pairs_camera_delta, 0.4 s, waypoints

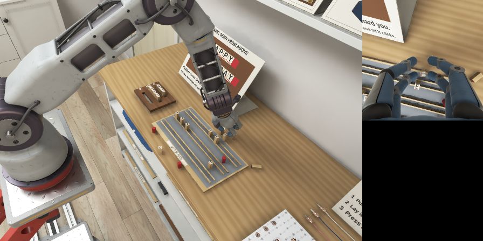R 186 28 1039, 28 40 87, 73 50 -47, 21, tips 18 -19 147, 18 18 147, -18 18 147, -18 -19 147. Base. Camera 834, 1 -70 -72

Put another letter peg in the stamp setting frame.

position x=+0 y=+12 z=+11 rotation rx=-0.1 ry=+0.0 rz=-0.1 grip=-1 thumb thumb_x=+0 thumb_y=+1 thumb_z=+0 index index_x=+0 index_y=-1 index_z=+0 middle middle_x=+0 middle_y=-1 middle_z=+0 ring ring_x=+0 ring_y=+1 ring_z=+0
